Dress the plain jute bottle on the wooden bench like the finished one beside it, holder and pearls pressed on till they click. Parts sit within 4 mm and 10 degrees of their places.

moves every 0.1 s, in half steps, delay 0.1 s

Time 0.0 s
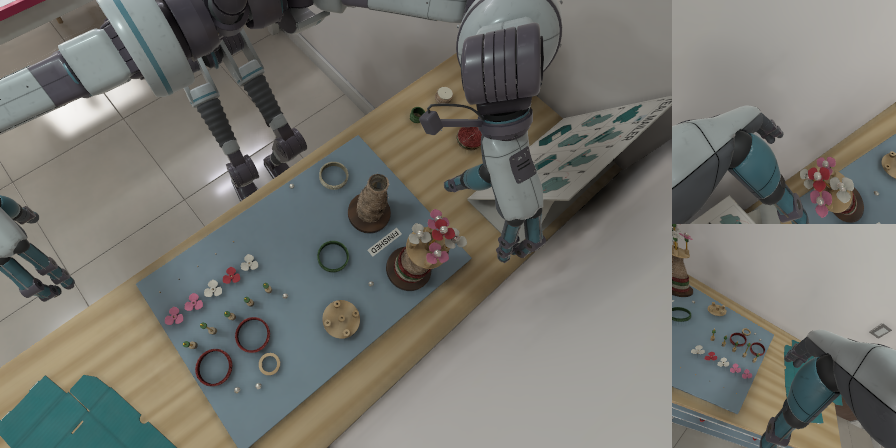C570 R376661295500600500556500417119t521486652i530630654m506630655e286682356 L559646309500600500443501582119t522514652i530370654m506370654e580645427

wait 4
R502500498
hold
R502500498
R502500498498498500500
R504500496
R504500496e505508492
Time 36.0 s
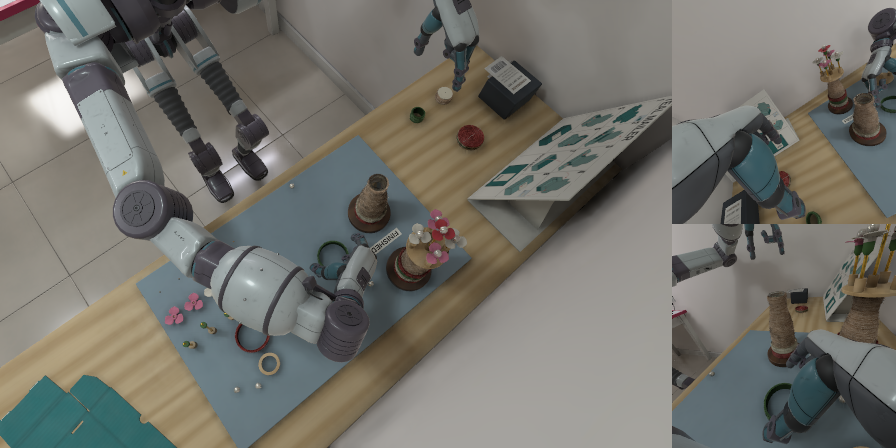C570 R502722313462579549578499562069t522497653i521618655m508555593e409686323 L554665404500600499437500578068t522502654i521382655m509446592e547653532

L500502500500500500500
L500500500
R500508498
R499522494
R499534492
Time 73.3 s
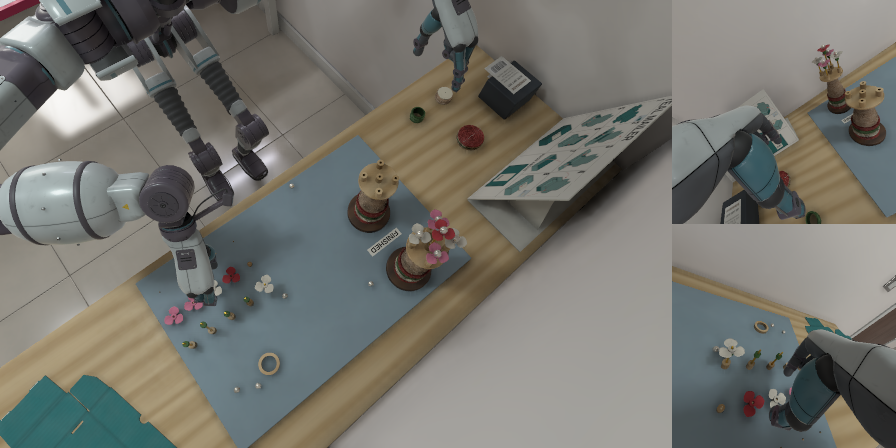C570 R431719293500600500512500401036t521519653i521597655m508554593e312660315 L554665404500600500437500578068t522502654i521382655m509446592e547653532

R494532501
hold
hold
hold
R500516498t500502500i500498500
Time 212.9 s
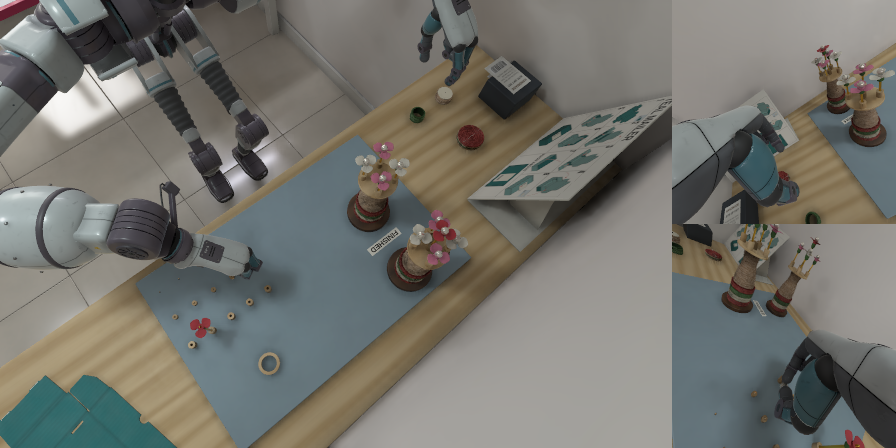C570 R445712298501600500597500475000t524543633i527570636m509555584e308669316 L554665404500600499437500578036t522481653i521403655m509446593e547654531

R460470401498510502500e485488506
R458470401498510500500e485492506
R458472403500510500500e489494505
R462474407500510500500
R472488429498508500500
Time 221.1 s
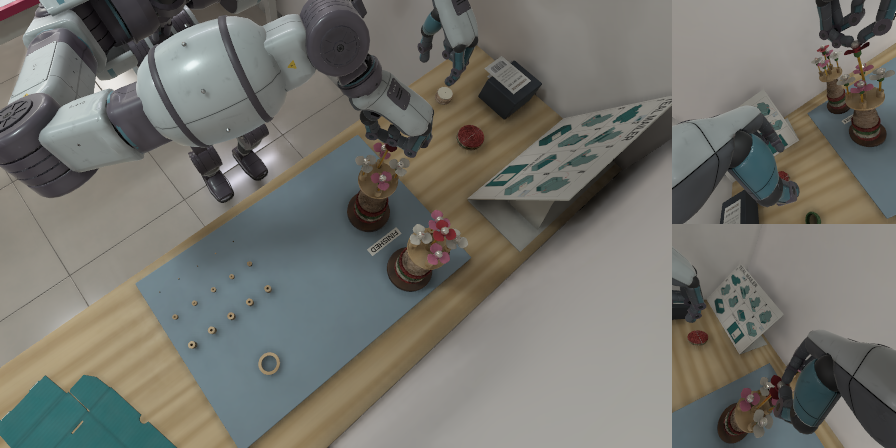C570 R525652344500600500593500464000t524543633i527569636m509555585e393627324 L554665404500600499437500578036t522481653i521403655m509446593e548654531

R502510498
R502510496
R502512496
R500512496
R500510498
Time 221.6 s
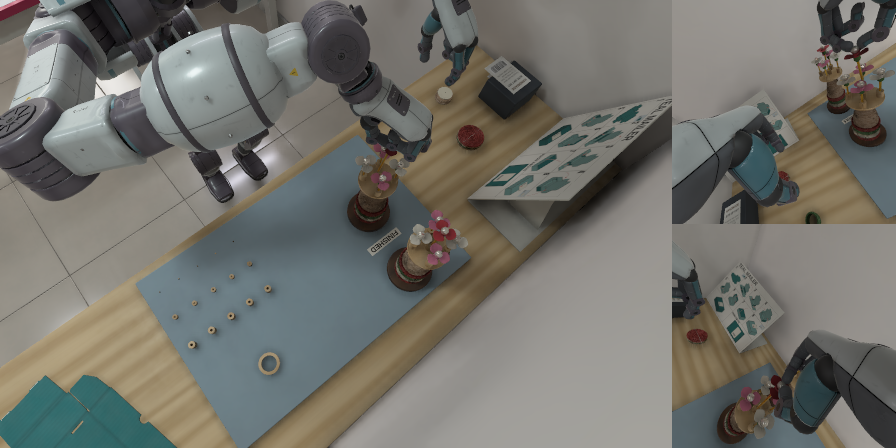C570 R525655344500600500593500464000t524543633i527569636m509555585e393628324 L554665404500600499437500578036t522481653i521403655m509446593e548654531

R502510498
R502510498
R502512496
R502512496
R500512496
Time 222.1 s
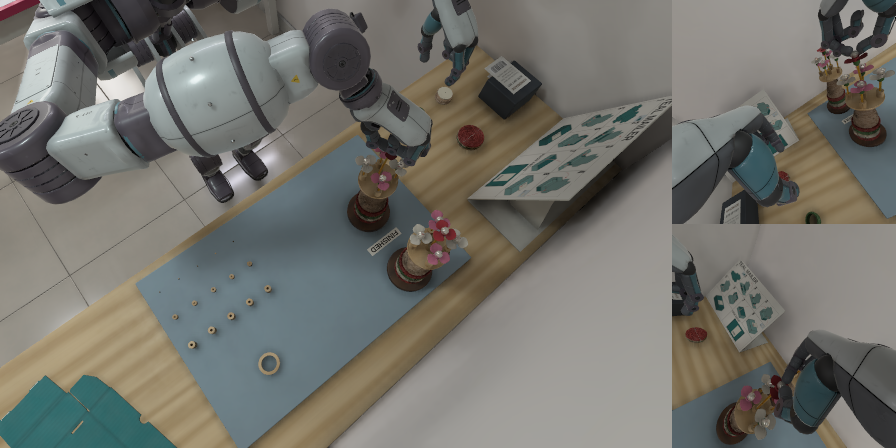C570 R526658343500600500593500464000t524543633i527569636m509555585e393630323 L554665404500600499437500578036t522481653i521403655m509446593e548654531

R498510500
R500500500t500502500i501497499
hold
hold
hold
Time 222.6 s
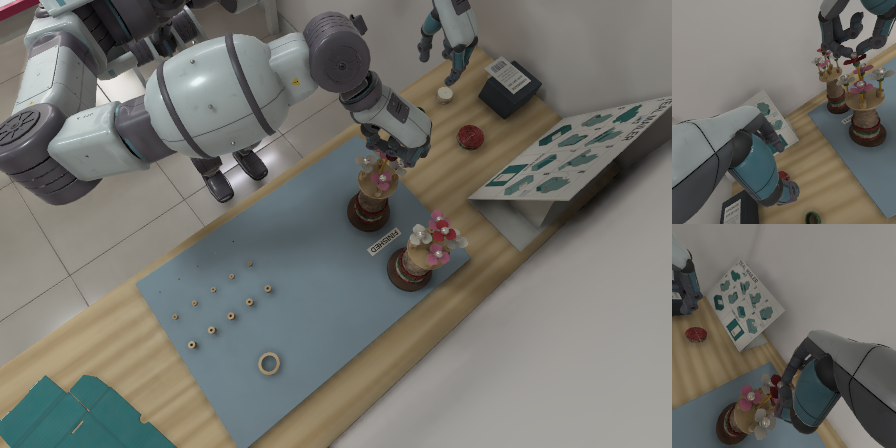C570 R526658343500600500593500464000t524543633i528569635m509555585e393630323 L554665404500600499437500578036t522481653i521403655m509446593e548654531

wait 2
R502500498
R502498498
R504498498i500498499
R506498499
hold
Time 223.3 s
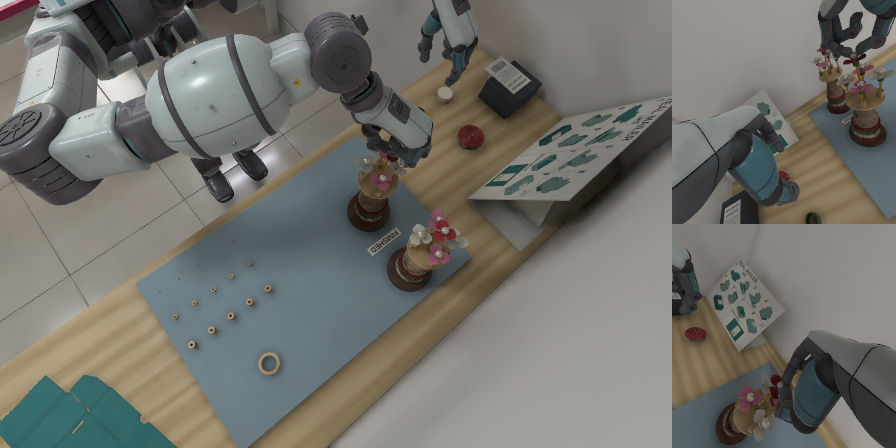C570 R526658343500600500593500464000t524543634i528569635m509555585e393630323 L554665404500600499437500578036t522481653i521403655m509446593e548654531

hold
hold
R494500503
R491500505
R492500503
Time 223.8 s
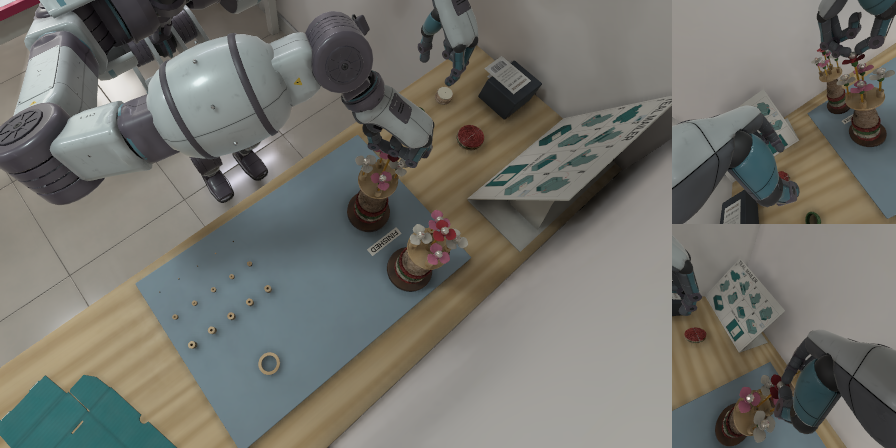C570 R526658343500600500593500464000t524543634i528568635m509555585e394630323 L554665404500600499437500578036t522481653i521403655m509446593e548654531

hold
hold
hold
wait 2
R498502498
hold
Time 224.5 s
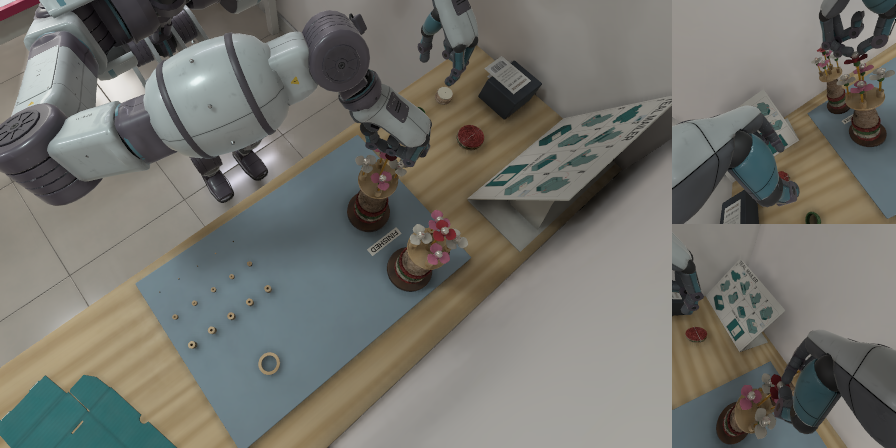C570 R526658343500600500593500464000t524543634i528568635m509555585e393630323 L554665404500600499437500578036t522481653i521403655m509446593e548654531

R500504498
R502504500
R502504500
R500506500
R498508502
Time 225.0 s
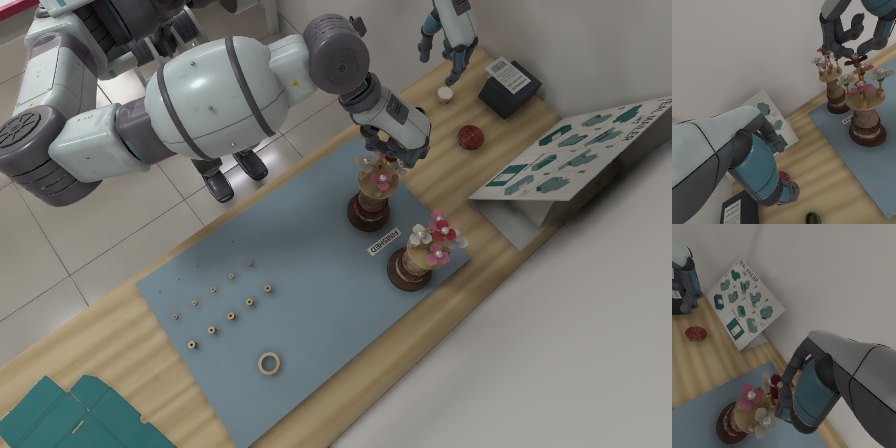C570 R526659343500600500593500464000t524543634i528568635m509555585e393631323 L554665404500600499437500578036t522481653i521403655m509446593e548654531

R496510504
R496508504
R496508504
R498508504
R497510506
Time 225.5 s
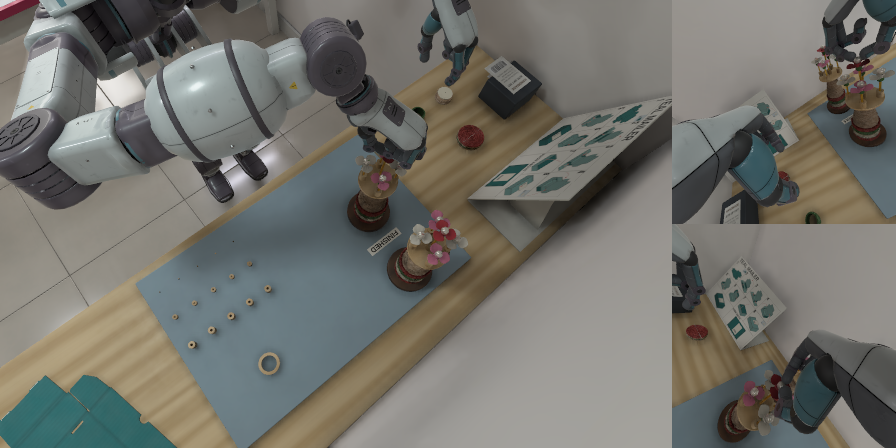C570 R525661343500600500593500464000t524543634i528568635m509555585e392632322 L554665404500600499437500578036t522481653i521403655m509446593e548654531

R498510504
hold
R500502502
hold
hold
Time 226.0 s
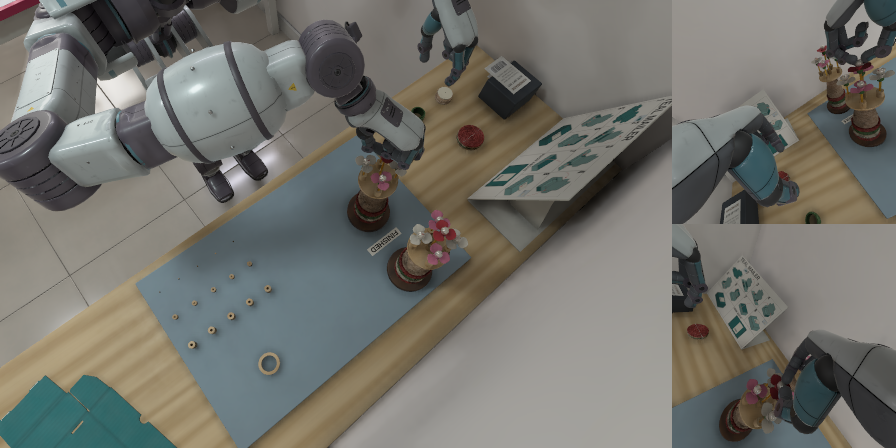C570 R524662344500600500593500464000t524543634i528568635m509555585e392633322 L554665404500600499437500578036t522481653i521403655m509446593e548654531

hold
R500502500500492500500
R500502500500482500500
R498502500500474500500e495512493
R500500500500470500500
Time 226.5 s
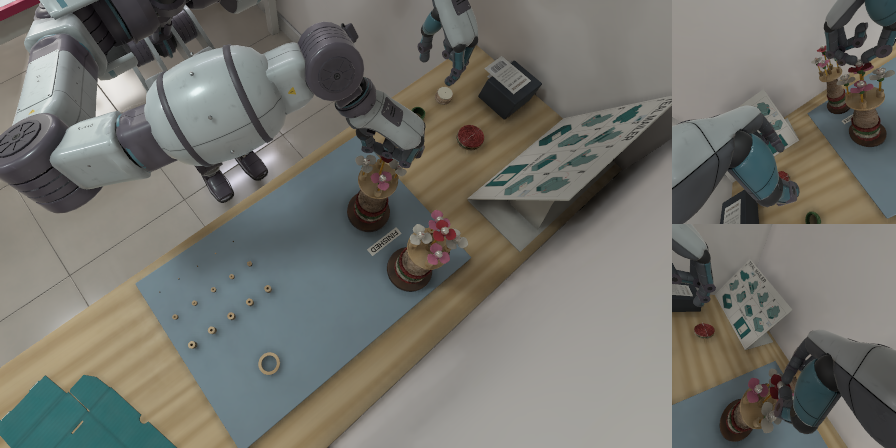C570 R524662344500600500596500472000t524543634i528568635m509555585e391634321 L554665404500600499437500578036t522481653i521403655m509446593e548654531

R500500500502468500500
R500500500502468500500
R500500498500474500500
R502500500500480500500
hold
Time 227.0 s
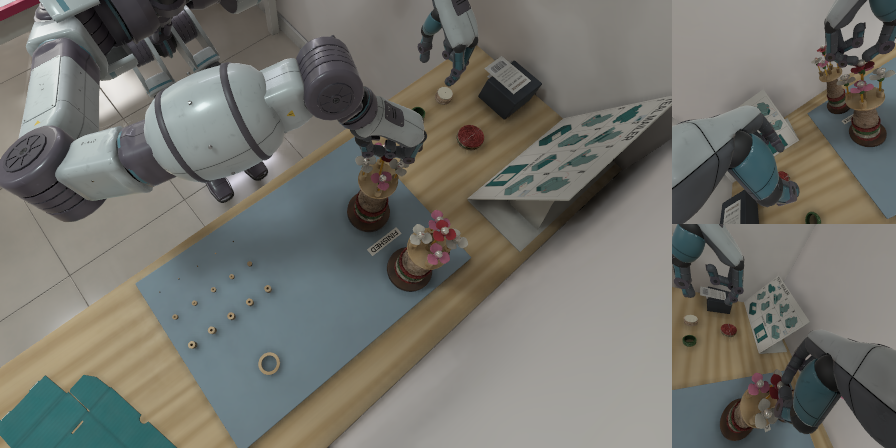C570 R524662344500600500600500497000t524543634i528568635m509555585e391639319 L554665404500600499437500578036t522481653i521403655m509446593e548654531

R500500500
hold
hold
hold
R500502500
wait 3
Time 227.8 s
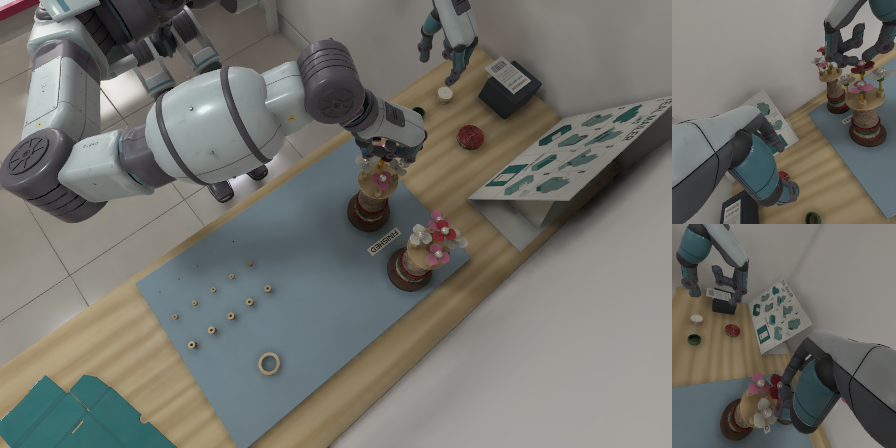C570 R524662344500600500600500499000t524543634i528568635m509555585e392640319 L554665404500600499437500578036t522481653i521403655m509446593e548654531

Rt500501499i500499500
Rt500500501i500499500
Rt500499500i500501500
Rt500499500
Rt500498500i500502500
Rt500498500i500502500
Rt500495500i499506500
R500496500t500493500i498510500m500500504
R500480500t500493500i498510500m500500505
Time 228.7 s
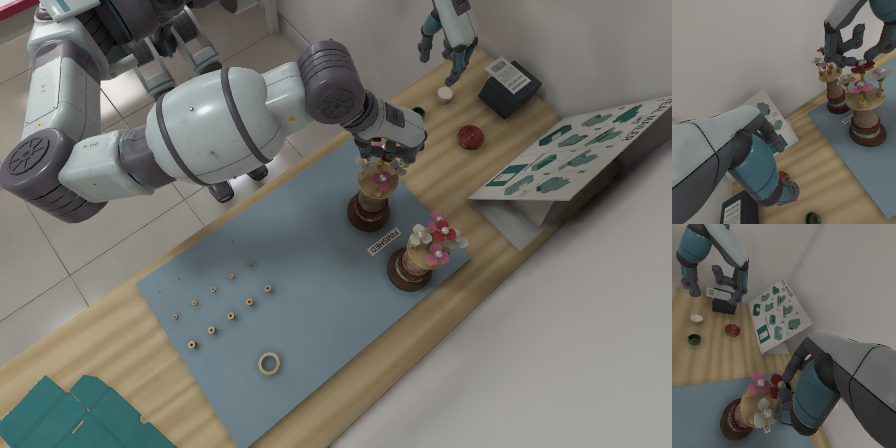C570 R524663344500600500600500499005t524539634i527573635m509555586e392640319 L554665404500600499437500578036t522481653i521403655m509446593e548654531

R500462502t500497499m500500505e501476508
R499458508500502500500m500500504
R499468512500504500500i500501500
R499498512
R500522504
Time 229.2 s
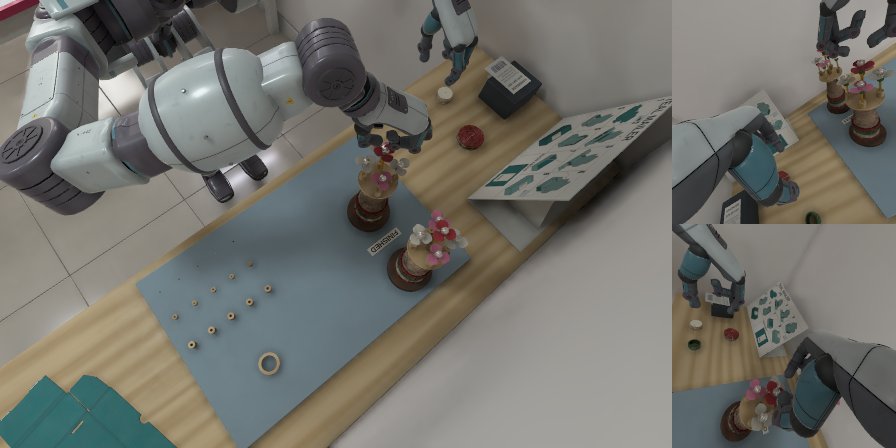C570 R524655346500600500600500498013t524534633i526582635m509555592e392636321 L554665404500600499437500578036t522481653i521403655m509446593e548654531

R500526498
R500512498
hold
hold
hold
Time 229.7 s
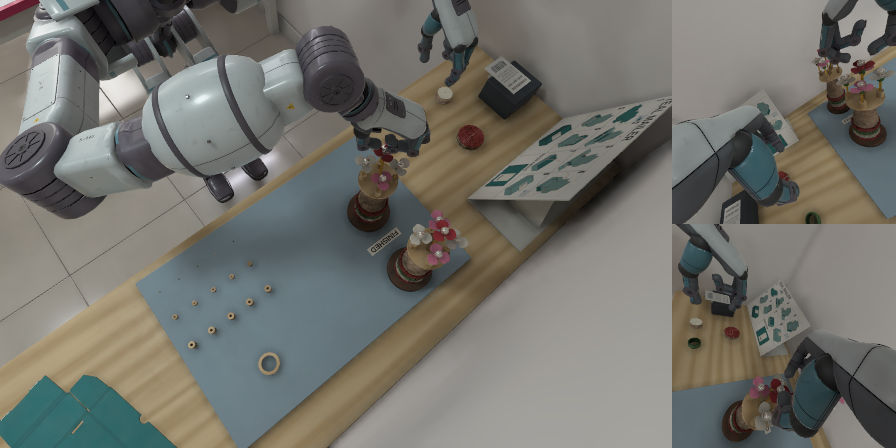C570 R524659346500600500600500498013t524534633i526582635m509555593e392637320 L554665404500600499437500578036t522481653i521403655m509446593e548654531

hold
R500508498
R498516498
R498520498
R498516498
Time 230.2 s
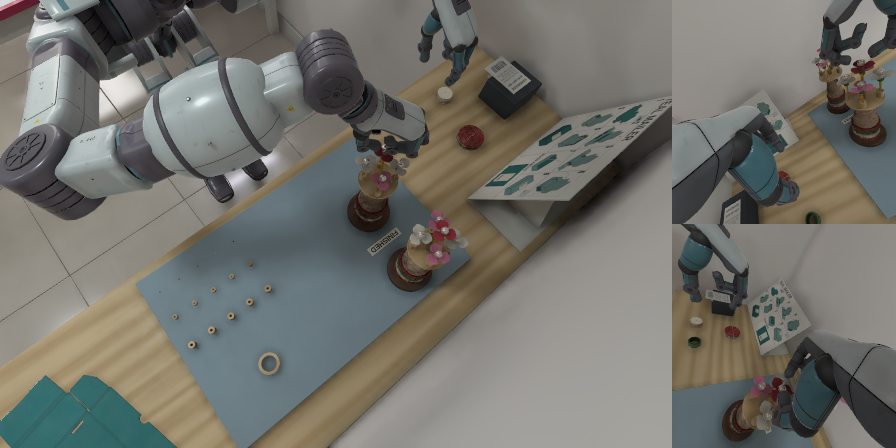C570 R524661346500600500600500498013t524534633i526582635m509555593e392638320 L554665404500600499437500578036t522481653i521403655m509446593e548654531

R500510498
R500504500
hold
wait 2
Rt500503500i500497500
Rt500505500i500495500
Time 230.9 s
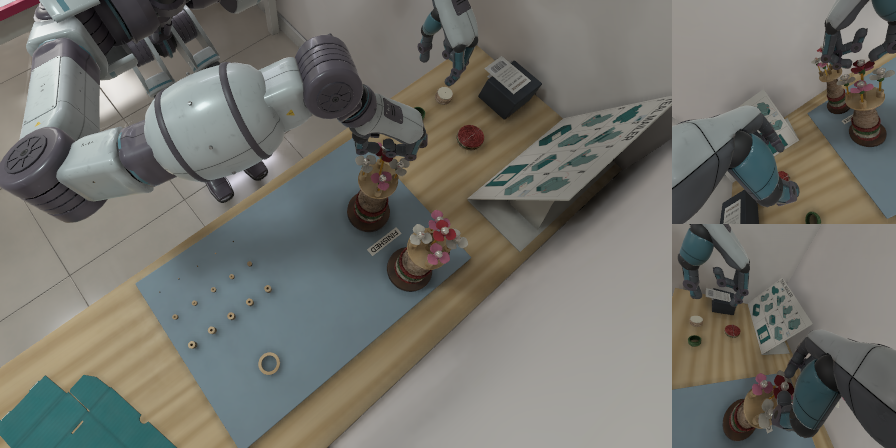C570 R524662346500600500600500498013t524535633i526582635m509555593e391640319 L554665404500600499437500578036t522481653i521403655m509446593e547654531

hold
Ri501495500
Ri501495500
Rt500501500i501495500
Rt500502500i500495500
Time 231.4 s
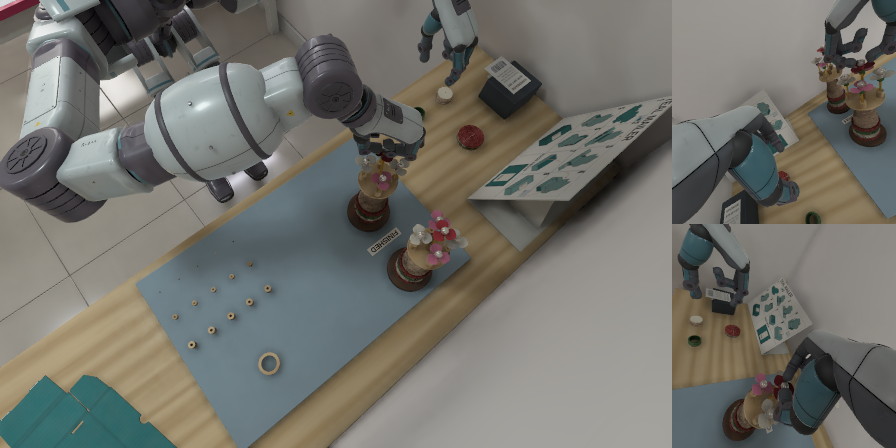C570 R524662346500600500600500498004t524540633i527574635m509555593e391640319 L554665404500600499437500578036t522481653i521403655m509446593e548654531

Rt500503500i500495500
Rt500504500i500495500
Rt500504500i501495500
Rt500501499i500499499
Rt501502498i501498498m500500497
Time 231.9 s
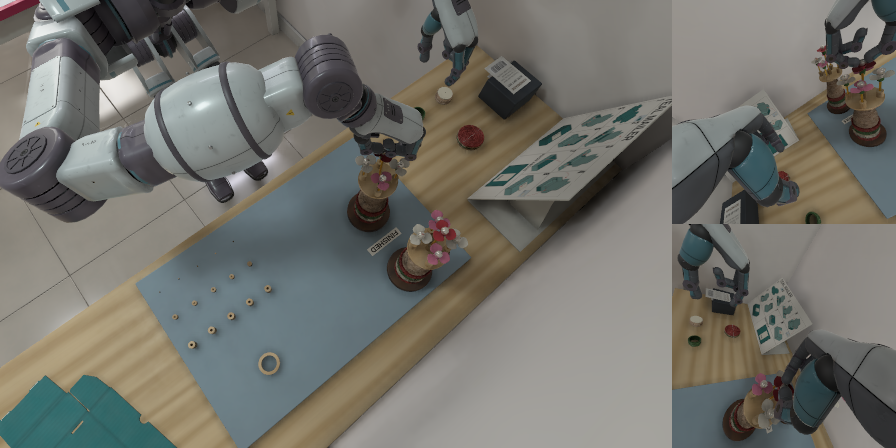C570 R524662346500600500600500498000t524542634i527569636m509555593e391640319 L554665404500600499437500578036t522481653i521403655m509446593e548654531

Rm500499496
Rt500504499i500496499
Ri500496499m500500496
hold
Rm500500496
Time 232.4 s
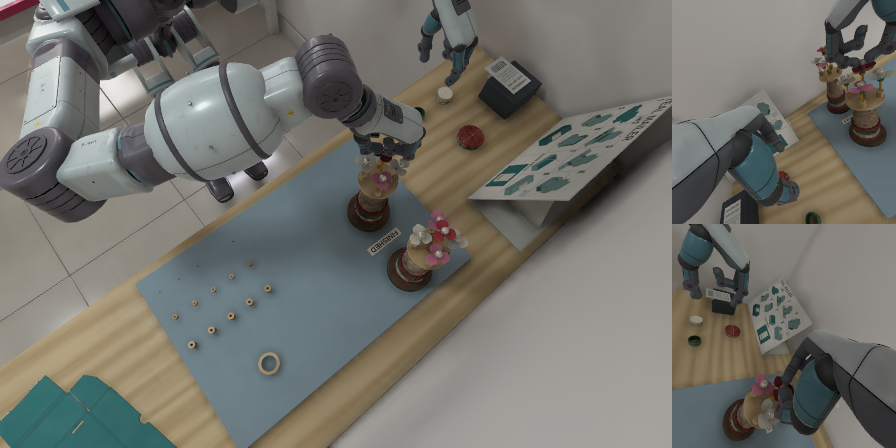C570 R524662346500600500600500498000t524542634i527569636m509554587e391640319 L554665404500600499437500578036t522481653i521403655m509446593e548654531

hold
R503502492m500501497
R507502489
R505502490
R502502496
